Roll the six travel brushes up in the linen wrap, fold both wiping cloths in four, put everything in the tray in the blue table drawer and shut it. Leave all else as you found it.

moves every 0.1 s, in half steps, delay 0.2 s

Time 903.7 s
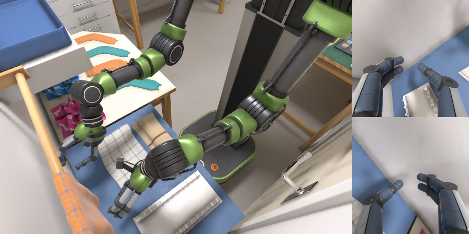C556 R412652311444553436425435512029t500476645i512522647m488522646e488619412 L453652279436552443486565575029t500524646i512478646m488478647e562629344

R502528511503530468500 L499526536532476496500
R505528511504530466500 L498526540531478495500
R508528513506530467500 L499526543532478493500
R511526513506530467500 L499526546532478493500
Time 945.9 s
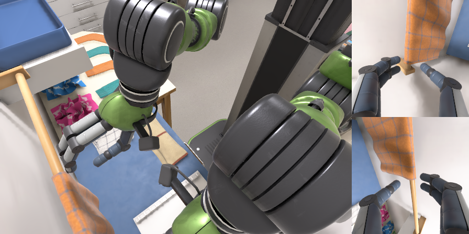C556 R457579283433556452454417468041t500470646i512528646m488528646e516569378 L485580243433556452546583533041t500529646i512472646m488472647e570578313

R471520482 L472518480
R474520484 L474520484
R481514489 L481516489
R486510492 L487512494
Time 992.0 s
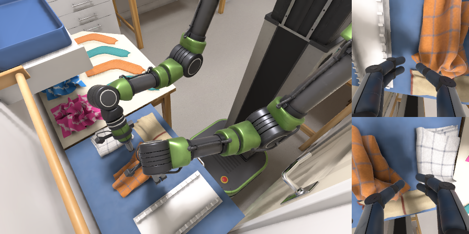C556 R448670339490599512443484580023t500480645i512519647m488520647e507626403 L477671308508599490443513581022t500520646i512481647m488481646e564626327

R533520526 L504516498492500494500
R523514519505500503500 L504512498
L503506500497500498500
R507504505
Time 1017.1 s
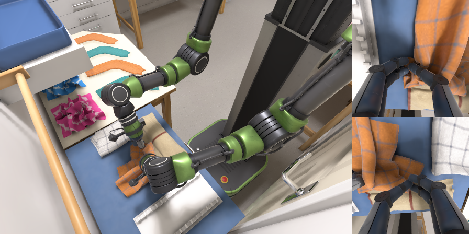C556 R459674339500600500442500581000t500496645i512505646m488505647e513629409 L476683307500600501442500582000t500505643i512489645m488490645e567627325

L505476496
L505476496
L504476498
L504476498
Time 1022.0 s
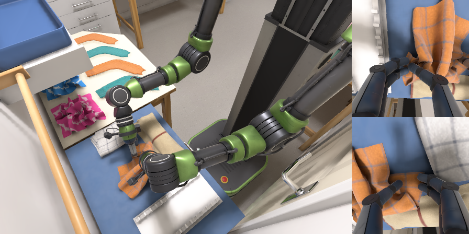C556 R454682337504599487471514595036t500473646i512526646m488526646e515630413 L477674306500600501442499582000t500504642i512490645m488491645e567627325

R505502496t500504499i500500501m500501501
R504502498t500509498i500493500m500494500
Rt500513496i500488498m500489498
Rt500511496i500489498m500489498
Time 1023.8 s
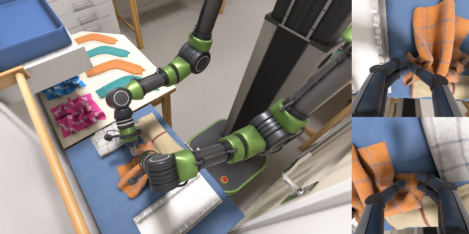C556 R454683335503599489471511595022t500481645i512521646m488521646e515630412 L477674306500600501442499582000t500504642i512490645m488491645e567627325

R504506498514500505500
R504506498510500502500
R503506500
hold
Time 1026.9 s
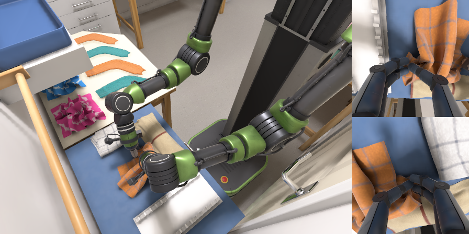C556 R454682335500600500470500596000t500498641i512507644m488509644e514629409 L477674306500600501442499582000t500504642i512490645m488491645e567627325

R500470503 L503494500
R500470503500498500500t500504499m500495498 L501494498
R500470503i500496499m500495498 L501492498499502502500
R499470504499496502500t500505498m500495498 L502488501
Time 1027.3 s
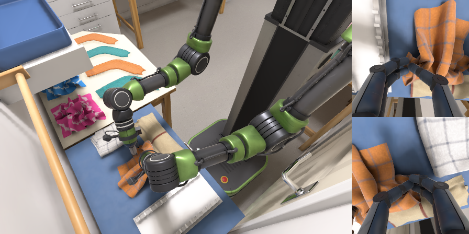C556 R454677336500600500470500596000t500498641i512506644m488508645e514629409 L477673306500600501442499582000t500504642i512490645m488491645e567627325

R500470503499494502500 L502482501499504502500
R500470503499492502500t500496504i500501502m500502502 L503478500499504502500
R500470503499492502500i500499502m500500502 L501476498498506503500
R499470504498492503500t500497503m500499502 L500474497498506503500
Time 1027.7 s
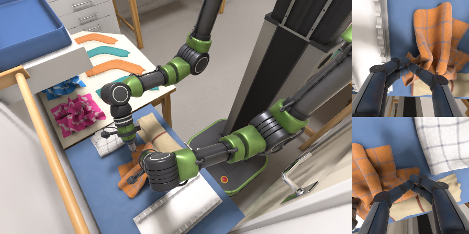C556 R454672336499600500468500595000t500499642i512506645m488507644e514629409 L477671306499600500443499583000t500504642i512490645m488491645e567627325

R499470504498490503500i500497500m500497501 L500474497496506502500
R500472503498490503500t500502500i500499500m500499500 L500474497496506502500
R502480501t500507497i500495498m500496498 L500482500499504502500
R502490501t500510494i500492496m500493496
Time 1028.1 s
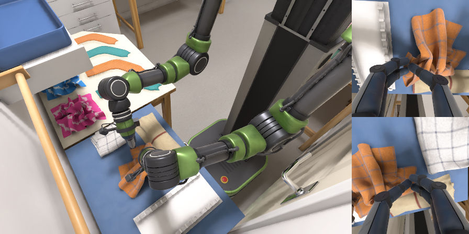C556 R454667337497600498462501593000t500495645i512506647m488506647e513629409 L477666305497600498446500584000t500504642i512490645m488491645e566627325

Rt500509496
Rt500503499i500497499m500498499
R501498498t500499500i500499500m500501500
R499500494t500490501i500508501m500508501
R494502488500502500500t500483501i500519501m500516501
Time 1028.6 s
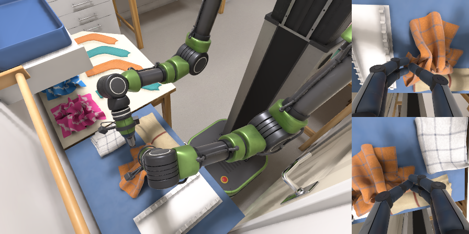C556 R454665337497600498461501592000t500497645i512505646m488505646e513629409 L477665305497600498448500585000t500504642i512490645m488491645e566626324

R488504479t500479501i500517500m500522501
R485506472501504498500t500480500i500518500
R483506466501504498500t500487500m500511500
R481506465501506498500
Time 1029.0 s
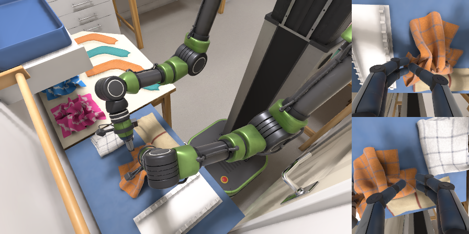C556 R452666334497600498461501592025t500479646i512520647m488522647e511628407 L477665305497600498448500585000t500504642i512490645m488491645e566626324

R481508465
R480508466501504498500
R481508465501504498500
R481512465501504498500
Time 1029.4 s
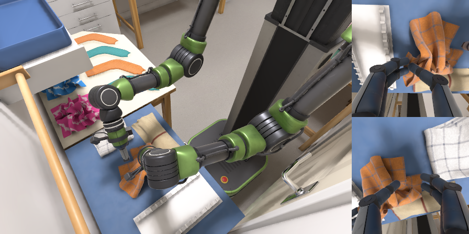C556 R448668327499600499464500593042t500470645i512529647m488529647e506625401 L477665305497600498448500585000t500504642i512490645m488491645e566626324

R484516467500504500500
R486522471500504500500
R492530477
R495534482
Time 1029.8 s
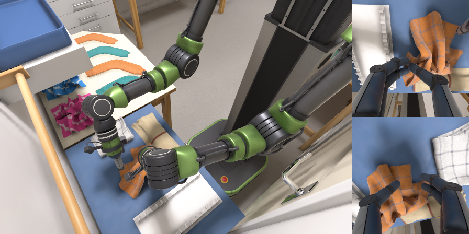C556 R445670321500600500467500594043t500470645i512529647m488530647e502622397 L477665305497600498448500585000t500504642i512490645m488491645e566626324

R500538486
R502536484
R505532482
R511524481
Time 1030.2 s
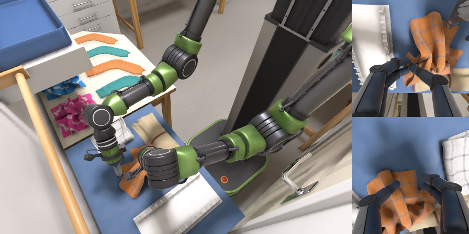C556 R444677318500600500467500595043t500470645i512529647m488530647e501620395 L477665305497600498448500585000t500504642i512490645m488491645e566626324

R513516482
R511508488
R506502495
hold
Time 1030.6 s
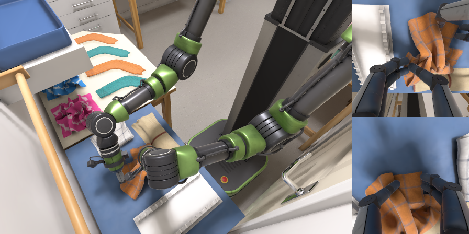C556 R445681314500600500467500595043t500470645i512529647m488530647e500619392 L477665305497600498448500585000t500504642i512490645m488491645e566626324

hold
R503498500t500502500i500498500m500498500
Rt500503499i500497499m500497499
R502500497t500502500i500498500m500498500
R503502495t500504499i500496499m500497499
R502506497t500500501i500500501m500500501
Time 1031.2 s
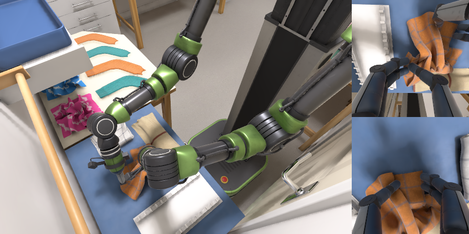C556 R446682313500600500467500595040t500471645i512528647m488528647e500619392 L477665305497600498448500585000t500504642i512490645m488491645e566626324

R503508500i500501500
R502508501m500501500
R502506501t500499500
R502506501
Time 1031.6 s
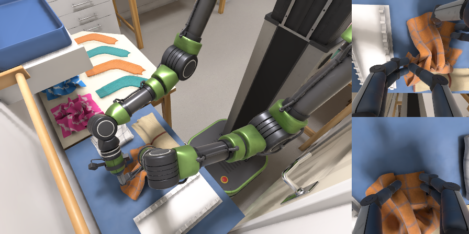C556 R446683313500600500467500595037t500473646i512526647m488527647e500618391 L477665305497600498448500585000t500504642i512490645m488491645e566626324

hold
Rt500498500
hold
Rm500499501
Rt500503501i500497501m500497501
Ri500496500m500496500
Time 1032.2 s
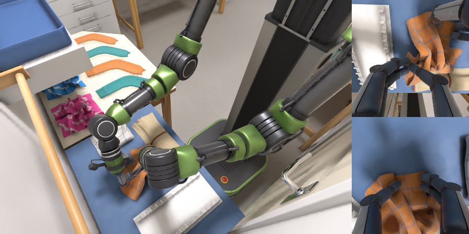C556 R446683312500600500467500595038t500472645i512527646m488527646e500618391 L477665305497600498448500585000t500504642i512490645m488491645e566626324

Rt500504500i500496500m500495500
Rt500505500i500495500m500495500
Rt500505500i500495500m500495500
Rt500505500m500496500
Rt500505500i500495500m500496500
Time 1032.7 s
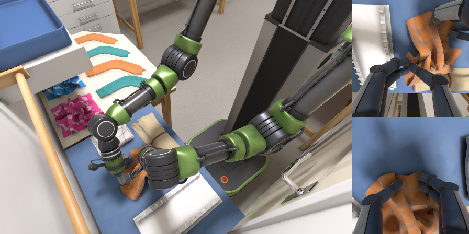C556 R446683312500600500467500595028t500477645i512522646m488522646e500618391 L477665305497600498448500585000t500504642i512490645m488491645e566626324

Rt500505500i500495500m500496500
Rt500504500m500496500
Rt500504500i500496500m500496500
Rt500504500i500496500m500496500
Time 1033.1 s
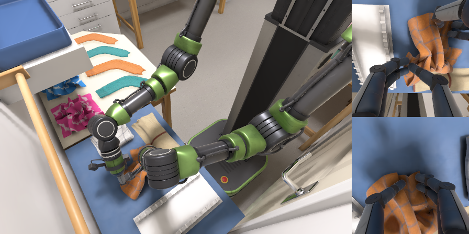C556 R446683312500600500467500595019t500482645i512517646m488518646e500618391 L477665305497600498448500585000t500504642i512490645m488491645e566626324

Rt500504500i500496500m500496500
Rt500504500i500496500m500496500
Rt500504501i500496501m500496501
Rt500503501i500496501m500496501
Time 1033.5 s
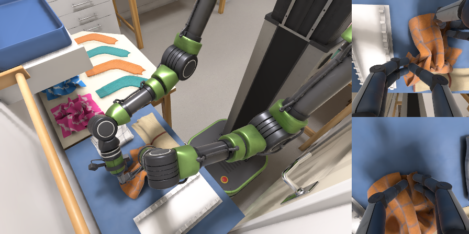C556 R446683312500600500467500595009t500487645i512513646m488514646e500618391 L477665305497600498448500585000t500504642i512490645m488491645e566626324

Rt500504500i500496500m500496500
Rt500505500i500494500m500495500
Rt500506500i500494500m500494500
Rt500501500i500494500
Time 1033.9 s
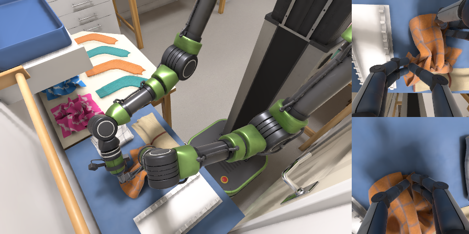C556 R446683312499600500467500595002t500490646i512509647m488509647e500618391 L477665305497600498448500585000t500504642i512490645m488491645e566626324

Ri500492499m500494499
Rt500505498i500495498m500496498
Rt500511496i500493496m500494497
Rt500516493i500490494m500491495
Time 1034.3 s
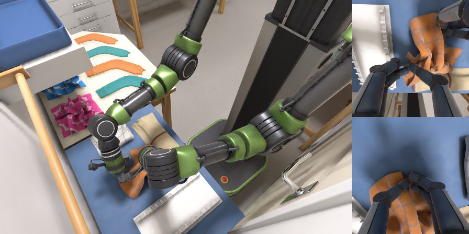C556 R446683312499600500467500595000t500491647i512506648m488506648e500618391 L477665305497600498448500585000t500504642i512490645m488491645e566626324

Rt500516492i500488494m500489494
Rm500489495
Rt500515493
hold
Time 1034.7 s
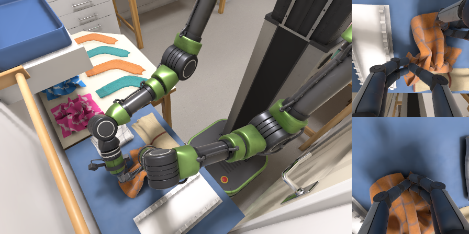C556 R446683312499600500467500595000t500493646i512505647m488505647e500618391 L477665305497600498448500585000t500504642i512490645m488491645e566626324

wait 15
R501500508
R500494514
R496488517
R496482517
R497480515
R497480515
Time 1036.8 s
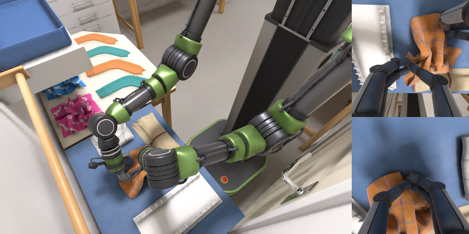C556 R445682314500600500467500595000t500493646i512505647m488505647e500619392 L477665305497600498448500585000t500504642i512490645m488491645e566626324

R495482514
R495482514
R495482514
R496482512
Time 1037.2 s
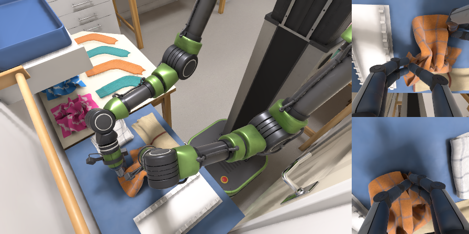C556 R444679316499600500467500595000t500493646i512505647m488505647e501620394 L477665305497600498448500585000t500504642i512490645m488491645e566626324

R499486509
hold
hold
hold
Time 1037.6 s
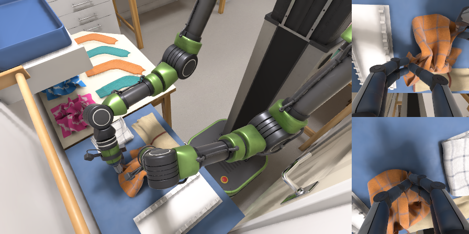C556 R443676318500600500467500595000t500493646i512505647m488505647e501620395 L477665305497600498448500585000t500504642i512490645m488491645e566626324

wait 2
R500498503 L501494498499500502500
R499498504500498500500 L501490496498500503500
R497496508500496500500 L501482491497500505500
R496496509500494500500 L501476488495498507500
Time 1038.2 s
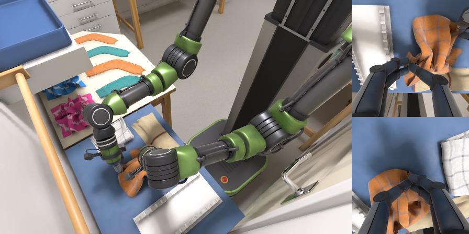C556 R443676318500600500467500595000t500493646i512505647m488505647e501620395 L477665304496600498448500585000t500504642i512490645m488491645e566626324

R495496511500494500500 L500472486494498508500
R495496511500494500500 L500470486493498510500
R495496511500494500500 L500470483493498510500
R495494511500494500500 L500468483493498510500
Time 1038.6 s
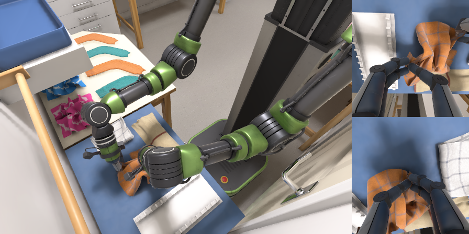C556 R442675320500600500464500593000t500493646i512505647m488505647e500620395 L477660302492600495447500585000t500504642i512490645m488491645e567627324

R495494511500494500500 L500468483493498510500
R493494510500494500500 L499468484493498510500
R493496510500494500500 L499468484493498510500
R495496511500494500500 L499470484493498510500
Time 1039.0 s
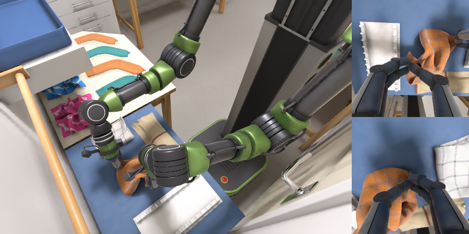C556 R441675322500600500461500592000t500493646i512505647m488505647e499620396 L476655299486599491446500584000t500504642i512490645m488491645e568627324

R495498511500494500500 L497470483493498510500
R496496509500494500500 L496470485493498510500
R494498508500494500500 L494470484492498511500
R494498508500494500500 L494470484492498511500
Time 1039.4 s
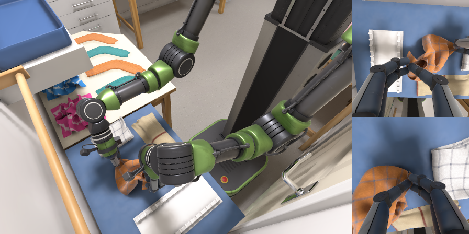C556 R439674324500600500457500590000t500493646i512505647m488505647e498619396 L475649295480597486445501583000t500504642i512490645m488491645e568627324

R494498508500494500500 L493470483492498511500
R495498507500494500500 L493470483492498511500
R495498507500494500500 L492470484494498513500
R495498507500494500500 L492472484494498513500
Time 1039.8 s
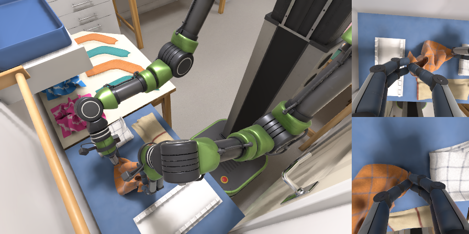C556 R438674325500600500454500589000t500493646i512505647m488505647e497619396 L474644292474595481444501583000t500504642i512490645m488491645e569627323

R495498507 L493474485492498511500
R495498507500496500500 L493474485493498510500
R498498506500496500500 L494478488494498508500
R499498504 L496484492495498507500
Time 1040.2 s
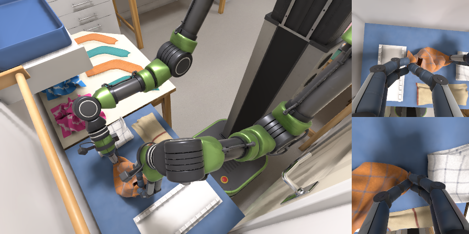C556 R437674326500600500451500587000t500493646i512505647m488505647e495618396 L472639289467591476442500582000t500504642i512490645m488491645e569627323

hold
hold
L502498501
hold
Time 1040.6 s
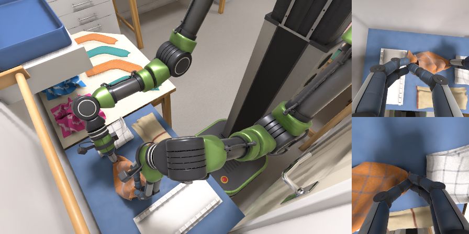C556 R437674326500600500449500586000t500493646i512505647m488505647e495618396 L471637287464590474442500581000t500504642i512490645m488491645e569627323

hold
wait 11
R503488502498498503500 L502496501
R508476503495498507500 L503494502
R515458503491498513500 L504492501499500502500
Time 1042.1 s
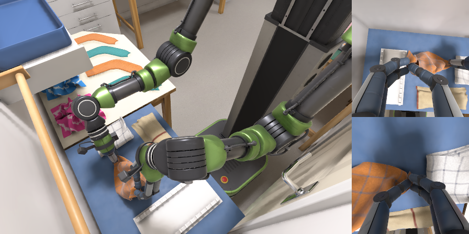C556 R437674326500600500449500586000t500493646i512505647m488505647e495618396 L471637287464590474442500581000t500504642i512490645m488491645e569627323

R522442503488498516500 L506490502
R524432504486496520500 L506488502498500503500
R525426506487496522500 L506488502
R525426506487496522500 L506488502
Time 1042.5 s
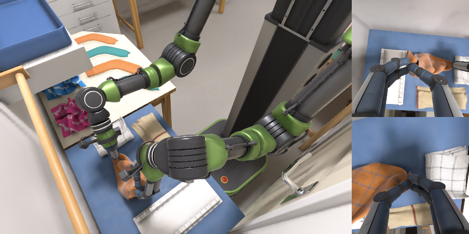C556 R439666326492600494448501585000t500493646i512505647m488505647e500621399 L471636287464589474442500581000t500504642i512490645m488491645e569627323

R524424504487496522500 L506488502499500502500
R523424506485496521500 L506486502498500503500
R520422507485496521500 L506488502
R520424509485496521500 L506488502498500503500
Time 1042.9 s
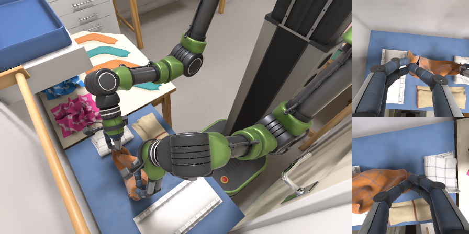C556 R443653327478596485446501584000t500493646i512505647m488505647e507626404 L472634288463589473442500581000t500504642i512490645m488491645e569627323

R518422510488496521500 L506488502
R518424510488496521500 L506488502498500503500
R513422509488498521500 L506488502
R513426509489498519500 L506488502
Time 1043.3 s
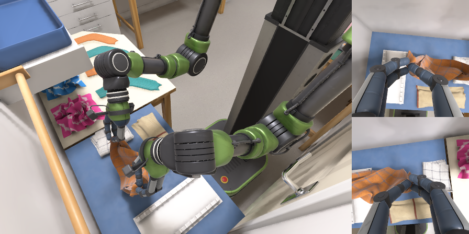C556 R446639328466591476443501582000t500493646i512505647m488505647e511628407 L473632288461588472442500581000t500504642i512490645m488491645e570628323

R513432509490498518500 L506488502499500502500
R511446508490498515500
R508460506493498510500 L504494501499500502500
R505478503 L502496501
